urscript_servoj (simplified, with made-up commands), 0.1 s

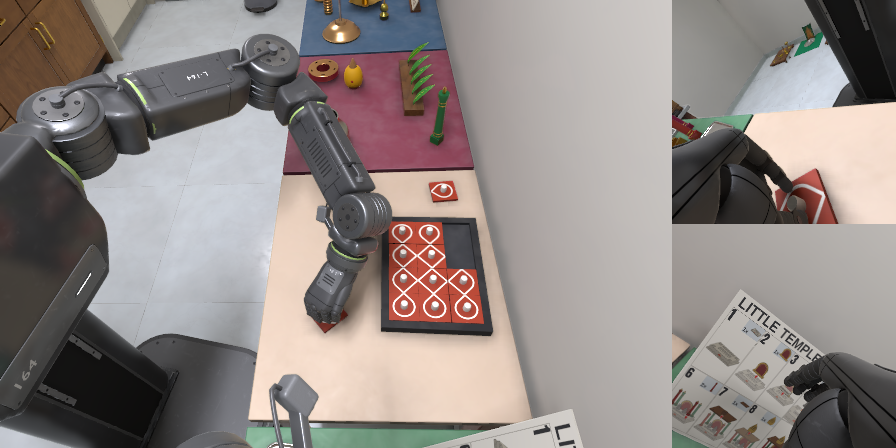R joints 121 38 -110 106 -102 68 -109, 556 -121 277, 0 0 -100, 100 0 0, 81, tips 13 -10 103, 18 89 104, 3 90 105, -11 90 102, -24 88 86. L joints 74 57 -97 105 114 -61 -81, 396 177 25, 0 1 -100, 44 90 1, 10, tips 13 -24 105, 13 -55 106, 5 -37 62, -8 -34 55, -18 -33 50. Torso joints 580. Base. Camera 531 -122 703, -19 57 -80, 97 22 -7
right: servoj([2.1050, 0.6675, -1.9234, 1.8526, -1.7863, 1.1946, -1.8998])
right: rq_move(0)
right: set_thumb([0.013, -0.010, 0.103])
right: set_index([0.018, 0.089, 0.104])
right: set_middle([0.003, 0.090, 0.105])
right: set_ring([-0.011, 0.090, 0.102])
right: set_little([-0.024, 0.088, 0.086])
left: servoj([1.2908, 0.9989, -1.6991, 1.8387, 1.9841, -1.0728, -1.4080])
left: rq_move(225)
left: set_thumb([0.013, -0.024, 0.105])
left: set_index([0.013, -0.055, 0.106])
left: set_middle([0.005, -0.037, 0.062])
left: set_ring([-0.008, -0.034, 0.055])
left: set_little([-0.018, -0.033, 0.050])
set_torso([0.580])
set_base([0.000, 0.000, 0.0000])

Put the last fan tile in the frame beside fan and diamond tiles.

right: servoj([2.1028, 0.6678, -1.9250, 1.8546, -1.7896, 1.1929, -1.8970])
left: servoj([1.2870, 0.9945, -1.7159, 1.8265, 1.9867, -1.0518, -1.4299])
left: rq_move(246)
left: set_thumb([0.013, -0.029, 0.105])
left: set_index([0.013, -0.049, 0.106])
left: set_middle([0.006, -0.036, 0.062])
left: set_little([-0.017, -0.033, 0.050])
set_torso([0.582])
